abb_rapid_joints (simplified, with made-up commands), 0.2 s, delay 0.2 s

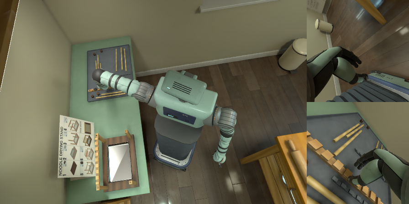R joints -7 96 -94 82 81 -24 169, -133 -697 849, 0 0 -100, -87 -49 -1, 30, tips 13 18 104, 17 60 105, 3 61 105. L joints -12 16 -10 46 38 -69 148, 39 353 556, 5 -40 -92, 79 -55 28, 30, tips 13 -18 104, 17 -61 105, 3 -60 105. Torso joints 369. Base. Camera 457 67 2300, -36 -21 -91, -37 93 -6
T_ROB_R: MoveAbsJ [-6.6,95.6,-94.0,81.7,81.0,-23.6,168.5], v10, fine, tool0;
T_ROB_R: g_MoveTo 29.7;
T_ROB_R: Set_thumb [12.7,18.0,104.4];
T_ROB_R: Set_index [17.2,60.1,105.4];
T_ROB_R: Set_middle [3.3,60.5,105.2];
T_ROB_L: MoveAbsJ [-12.2,16.4,-9.5,46.3,38.0,-68.6,148.5], v10, fine, tool0;
T_ROB_L: g_MoveTo 30.0;
T_ROB_L: Set_thumb [12.8,-18.0,104.2];
T_ROB_L: Set_index [17.3,-61.0,105.3];
T_ROB_L: Set_middle [3.0,-60.2,105.1];
Set_torso [369.1];
Set_base [0.0,0.0,0.0];

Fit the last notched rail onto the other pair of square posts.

T_ROB_R: MoveAbsJ [-12.7,91.4,-89.3,73.9,107.4,-12.9,135.8], v200, fine, tool0;
T_ROB_R: g_MoveTo 16.2;
T_ROB_R: Set_thumb [13.9,30.3,102.2];
T_ROB_R: Set_index [17.7,50.8,104.1];
T_ROB_R: Set_middle [3.3,55.6,104.0];
T_ROB_L: g_MoveTo 29.7;
T_ROB_L: Set_thumb [13.0,-18.4,104.2];
